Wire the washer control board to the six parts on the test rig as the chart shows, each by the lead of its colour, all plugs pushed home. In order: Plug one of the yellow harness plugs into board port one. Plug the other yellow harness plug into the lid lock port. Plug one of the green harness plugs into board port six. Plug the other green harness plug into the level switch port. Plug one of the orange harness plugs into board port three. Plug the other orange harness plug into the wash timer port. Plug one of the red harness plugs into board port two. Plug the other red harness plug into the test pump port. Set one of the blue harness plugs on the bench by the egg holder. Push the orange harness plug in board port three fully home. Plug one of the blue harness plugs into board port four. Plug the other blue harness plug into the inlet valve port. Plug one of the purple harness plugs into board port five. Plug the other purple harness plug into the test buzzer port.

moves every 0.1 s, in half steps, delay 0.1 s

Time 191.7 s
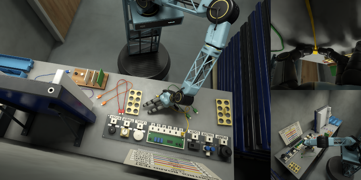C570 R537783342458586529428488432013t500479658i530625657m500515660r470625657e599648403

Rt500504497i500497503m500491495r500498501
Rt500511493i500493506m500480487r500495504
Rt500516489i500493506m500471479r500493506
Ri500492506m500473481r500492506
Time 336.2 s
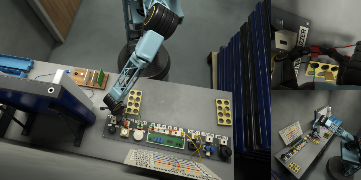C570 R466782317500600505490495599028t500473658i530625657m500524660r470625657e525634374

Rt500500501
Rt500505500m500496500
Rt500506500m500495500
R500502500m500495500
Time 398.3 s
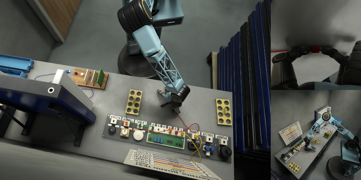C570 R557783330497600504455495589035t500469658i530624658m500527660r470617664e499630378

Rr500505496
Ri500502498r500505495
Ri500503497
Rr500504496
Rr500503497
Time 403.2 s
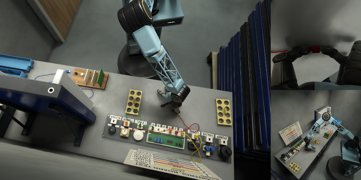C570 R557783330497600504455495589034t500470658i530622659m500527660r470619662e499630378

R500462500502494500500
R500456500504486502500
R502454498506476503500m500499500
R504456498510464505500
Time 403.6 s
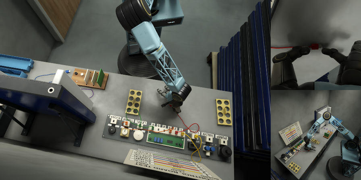C570 R557777330497600505451494587035t500470658i530622659m500528660r470619662e497627380

R504470498514454505500
R504486498516446506500
R502496498518440506500
R504498498520438506500
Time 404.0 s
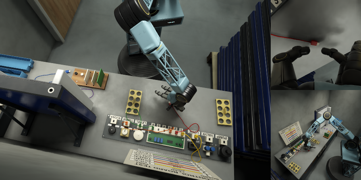C570 R557770330491599511428486568034t500470658i530622659m500527660r470619662e496629379

R504498498522440504500t500501500
R502500498524440502500
R500498498524440500500
R502500498526442501500
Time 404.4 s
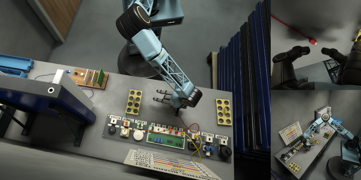C570 R558770329481596519407476529033t500470658i530622659m500527660r470619662e497637374

R502500498528442499500
R500500498528444497500
R496502498530446497500
R498504498528450497500
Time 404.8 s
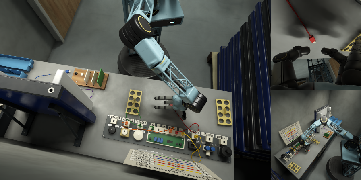C570 R558770329474593527404476490033t500471658i530622659m500527660r470619662e499646370

R500516498526456497500
R498524500522466496500
R498532500516478498500
R498532500508486499500
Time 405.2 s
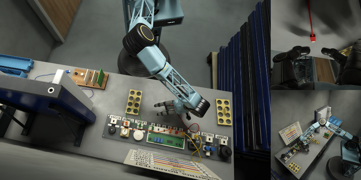C570 R557772329465587535413485452033t500471658i530622659m500527660r470619662e503655367

R500528502
R500518500500498500500
R500510500
hold
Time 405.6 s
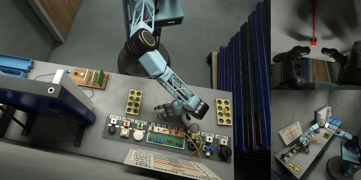C570 R557777329464586536417487446033t500471658i530622659m500527660r470619662e504660365

hold
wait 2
R502504500
R504508500500502500500
R506510501
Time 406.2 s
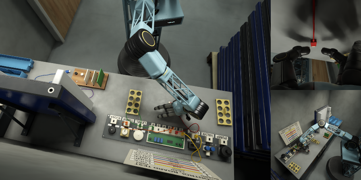C570 R557778329464586536417487446033t500471658i530622659m500527660r470619662e504660365

R506510501500502500500
R506510501
R502512500
R500512500
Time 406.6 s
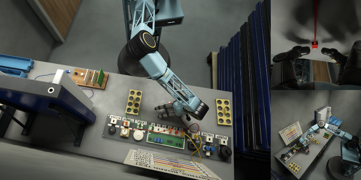C570 R558780329464586537416487447033t500471658i530622659m500527660r470619662e505662364

R500512500
R500512500
R500512500
R500512500
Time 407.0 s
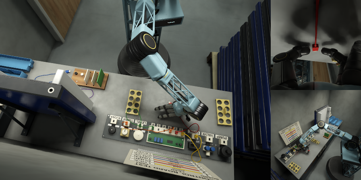C570 R558783329464586537416487447033t500471658i530622659m500527660r470619662e506664364

R500512500
R500514500
R498498500t500499501
hold
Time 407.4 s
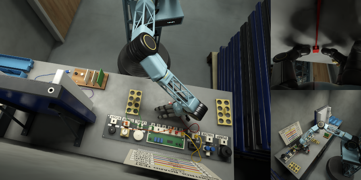C570 R559784329464586537416488447032t500472656i530622659m500527660r470619662e506665364

Rt500498502
Rt500499500
hold
R500500500
Rt500503500i500503498m500497500
R500502500t500505500m500495500
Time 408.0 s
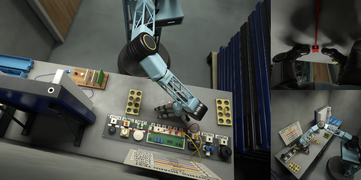C570 R558784329464586537416487447033t500470658i530622659m500527660r470619662e506664364

Rm500495500
Rt500504500m500495500
Rm500495500
Rt500503500m500495500
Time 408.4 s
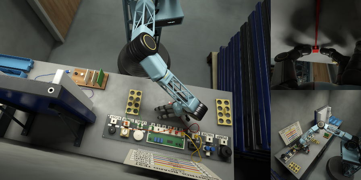C570 R558784329464586537416487447023t500475658i530624657m500522660r470619662e506665364

Rt500503500m500495500
Rt500504500m500495500
Rt500501499m500496498
Rt500508495i500495505m500485491r500503498
Rt500514491i500493506m500476483r500499501
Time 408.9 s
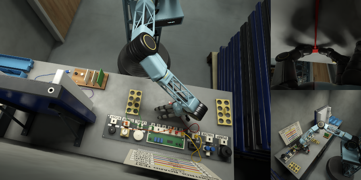C570 R558784329464586537416487447016t500477658i530624657m500517660r470619662e506665364

Rt500512494i500493506m500480488r500493505
Rt500510496i500490508m500485493r500491507
Rt500508496i500492506m500487494r500492506
R500502500t500510495m500484492r500492505
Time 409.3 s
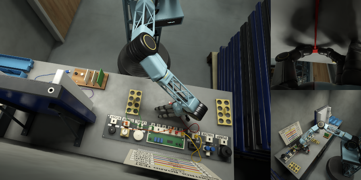C570 R558784329464586537416487447014t500478657i530615666m500515659r470613667e506665364

Rt500512494i500494504m500481490r500496503
R502504502t500514492m500478487r500496502
R502504502t500516491m500476485r500496502
Rt500517490i500494504m500473483r500498501
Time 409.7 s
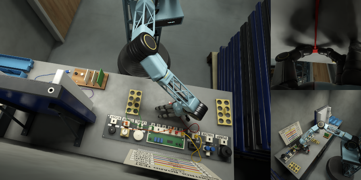C570 R558784329464586536416486448013t500478657i530613667m500515659r470606671e506664364

Rt500518490i500493505m500472482r500496502
Rr500495502
Ri500494504r500496502
Ri500495503r500496502
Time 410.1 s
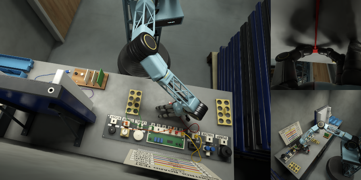C570 R558784329463586536416486448013t500479657i530612667m500515659r470601674e506664364

Rr500495502
hold
Rt500518489i500504497r500508496
Ri500511491r500518490
Ri500512491r500517489
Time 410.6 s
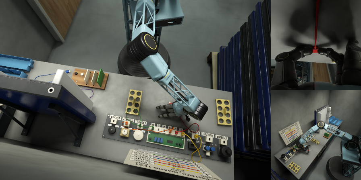C570 R558784329463586536416486448013t500479657i530611668m500515659r470598675e507664364

Ri500512490r500517488
Rr500515488
Ri500503498r500511491
Ri500499500
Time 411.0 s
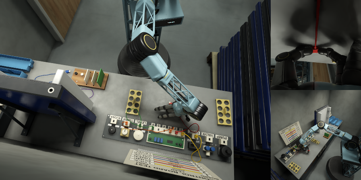C570 R558784329464586536416487447013t500479657i530620661m500515659r470621660e506665364

Ri500498501
hold
hold
R500496502
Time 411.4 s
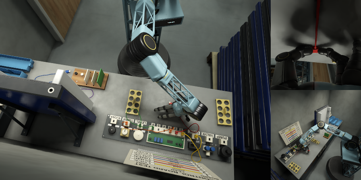C570 R558784329464586537416487447013t500479657i530619661m500515659r470626656e506665364

R500486500
R503464492494500499500
R508446483486502497500
R515424469475502493500
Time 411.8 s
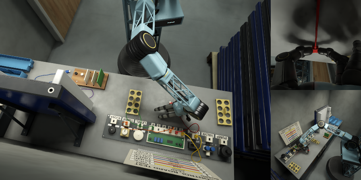C570 R559780328464587535416486448013t500479657i530619661m500515659r470626656e506663364

R520410458465502491500
R528398442451502485500
R535396433443500482500
R539400426440498478500
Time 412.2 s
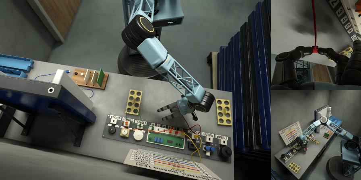C570 R564762318472595510414479454013t500479657i530619661m500515659r470626656e502645370

R546404422438496474500
R546412420439492470500
R548418422441488468500
R554432423443482464500
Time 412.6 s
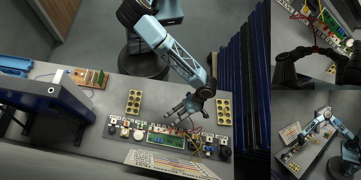C570 R573744302489595470412476459013t500479657i530619661m500515659r470626656e498626380

R556444425447478463500
R552462439455476465500
R547476450465476468500e479498506
R545486456471474471500e471520493
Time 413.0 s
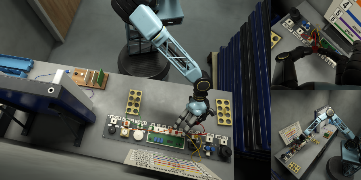C570 R583734288512582443413481455013t500479657i530619661m500515659r470626656e494619385

R545496456472472473500e448554477
R546506458475468471500e427590463
R550514459477462472500e430606459
R552526461481456472500e442612458
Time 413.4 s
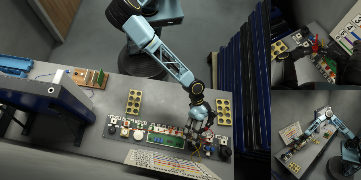C570 R594732279540564435422487439013t500479657i530619661m500515659r470626656e487627382

R554542463486450475500e456624455
R551564467492448479500
R549578471498446484500
R546588478501448488500e533614453
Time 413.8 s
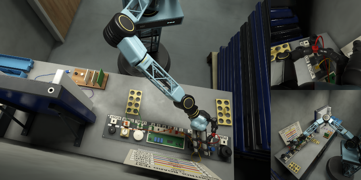C570 R606740272569552449445492417013t500479657i530619661m500515659r470626656e481647374

R540592482503452492500e550606457
R525590488504464496500e548592466
R519574492502476498500e545568476
R510552497502488498500
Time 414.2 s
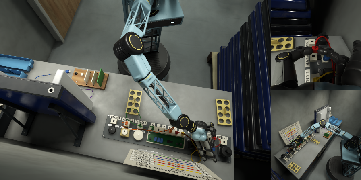C570 R613757270582550474472496404013t500479657i530619661m500515659r470626656e490666366

R504532498
R498516498500500500500
hold
hold
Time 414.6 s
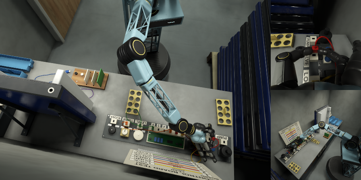C570 R614763269584550477475496403013t500479657i530619661m500515659r470626656e494672364

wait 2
R500502502
R500506502500500502500
R498510504498500502500
R498510502498502502500
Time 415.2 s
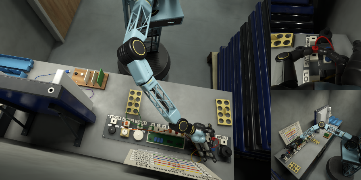C570 R614764270583550477475496403013t500479657i530619661m500515659r470626656e494673364

R496512504498502502500
R498510504498500504500
R498512504498500504500
R498510502
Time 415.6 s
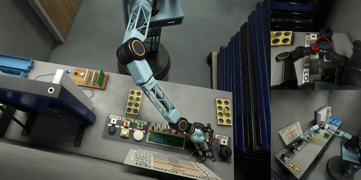C570 R613766270582551475475494403013t500479657i530619661m500515659r470626656e493673364

R498512502
R500512500
R500512500
R500512500
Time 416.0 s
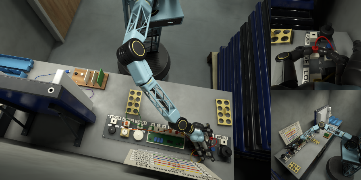C570 R613768270582552475475494404013t500479657i530619661m500515659r470626656e493674364

R500500500
hold
hold
hold
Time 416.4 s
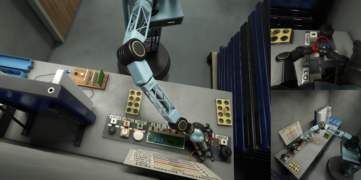C570 R613769270582552475475494404013t500479657i530619661m500515659r470626656e493674364

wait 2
R500500502
R500504502
R500508500
R500512500
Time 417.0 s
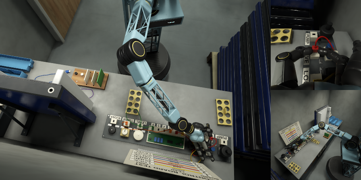C570 R613769270582552475475494404013t500479657i530619661m500515659r470626656e493675364

R498512500
hold
hold
R500500500
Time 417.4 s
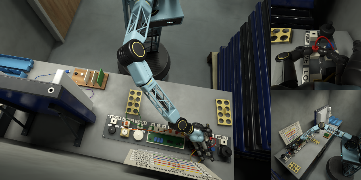C570 R613770270582552475475493403013t500479657i530619661m500515659r470626656e493676364

hold
hold
hold
hold
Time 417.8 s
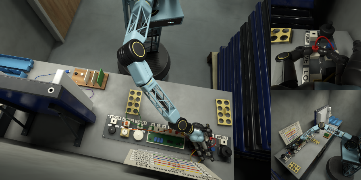C570 R613770270582552475475493404013t500479657i530619661m500515659r470626656e493675364

hold
Rt500505499i500506495m500484491r500499501
Rt500498501m500507501
Rt500493501m500513500
Rt500490502m500517500
Rt500491500m500516500
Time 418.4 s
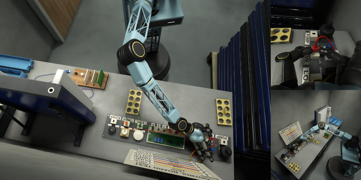C570 R613770270582552475475493404017t500477658i530624657m500517660r470625656e493675364

Rt500496499m500511500
Rt500500499
Rm500503501r500499501
Rm500501501
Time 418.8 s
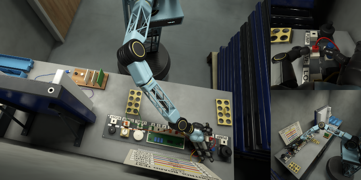C570 R613770270582552475475493404040t500470658i530625657m500533659r470625657e493675364

Rm500499502
R500502500500500500500m500498502
Rm500498502
Rm500497501
Rm500497501
Rm500497500
Rm500497500
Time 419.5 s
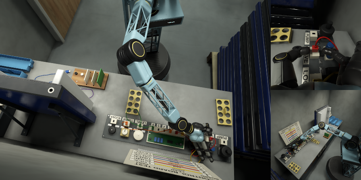C570 R613770270582552474475493404035t500470658i530625657m500529661r470624657e493675364

R498500502
R492496503
R483488506r500500499
R469476509m500500499
R459460510500502500500r500501499
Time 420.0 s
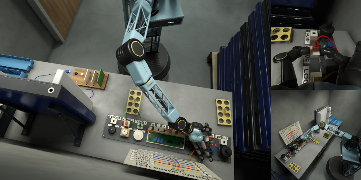C570 R612769271582552475475493404033t500470658i530625657m500527661r470624658e491674364

R455442512
R461424510500506500500
R480406504500512500500
R505394494502522500500
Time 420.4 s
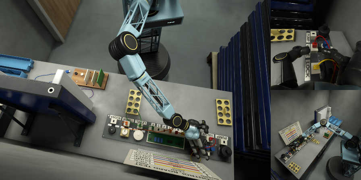C570 R603759273581552473472493404033t500470658i530625657m500527660r470625656e483664368

R532386485502534500500
R550388481502544500500
R558396480500554500500
R558414484502560498500
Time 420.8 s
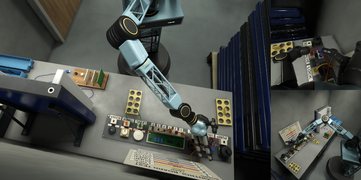C570 R607737271573552456452494412033t500470658i530625657m500527660r470625656e486646373

R551440493502564498500e577440514
R540470502502566496500e592452509
R531504513502568496500e604468504
R520540522502568496500e605498492
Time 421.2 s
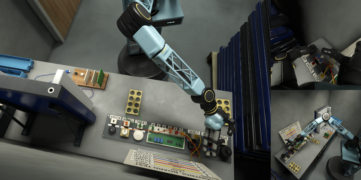C570 R616724268550552431420497440033t500470658i530625656m500527660r470625657e500633376

R511574533502568498500
R502600540502566500500
R495616546500562500500
R492620541500556502500
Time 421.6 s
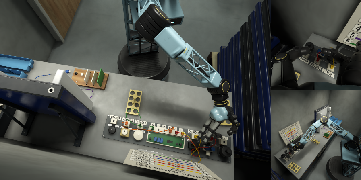C570 R618733272522552417403501475033t500470658i530625656m500527660r470625657e519637373

R489616531500546504500e581592474
R490600515498534504500
R488580501498522502500
R493556489498514502500
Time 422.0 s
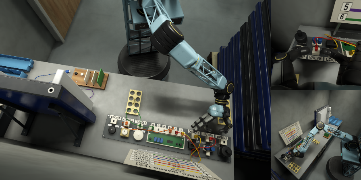C570 R616757279490552415401501512033t500470658i530625656m500527660r470625657e535653368

R495532487
R499520490
hold
R498502498
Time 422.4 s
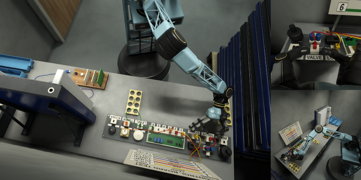C570 R615765277485551415402500518033t500470658i530625656m500527660r470625657e539660366

hold
hold
R499506486
R499514472
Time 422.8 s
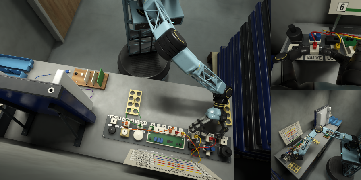C570 R614765276485551415402500518033t500470658i530625656m500527660r470625657e539661366

R498520464
R497516468
R500508480
hold
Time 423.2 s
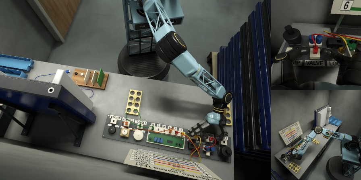C570 R614769270485551415402500518033t500470658i530625656m500527660r470625657e540665366

hold
hold
hold
Rt500504500m500497500
Rt500505500m500495500
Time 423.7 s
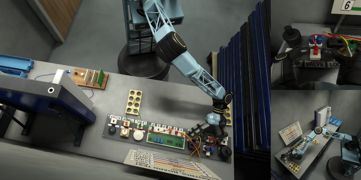C570 R614769269485551415402500518033t500470658i530625656m500527660r470625657e540666366

Rt500505500
Rt500504500m500495500
Rt500503500m500495500
Rt500503500m500495500
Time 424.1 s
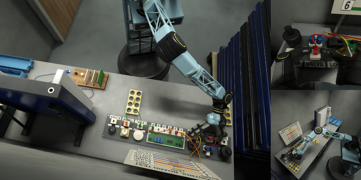C570 R614769269485551415402500518022t500476658i530625656m500521660r470625657e540666366

Rt500503499m500495500
Rt500504499m500495500
Rt500504500m500495500
Rt500504500m500501500
